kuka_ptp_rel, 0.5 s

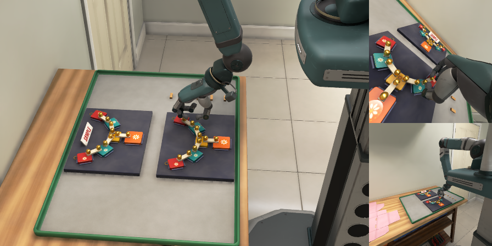R joints 2 68 134 -60 0, 402 5 50, 0 0 -100, 100 -3 0, 9, tips 18 30 106, 18 64 108, 7 44 74. Torso joints 875. Base. Camera 317 1045 945, 8 -75 -66, -100 -10 -1

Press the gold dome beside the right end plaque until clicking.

PTP_REL {A1 2.52, A2 -3.10, A3 -2.78, A4 7.43, A5 0.12}
GRIP(1.6)
SET_thumb({thumb_x 0.0, thumb_y 5.4, thumb_z 0.0})
SET_index({index_x 0.6, index_y -6.3, index_z 0.1})
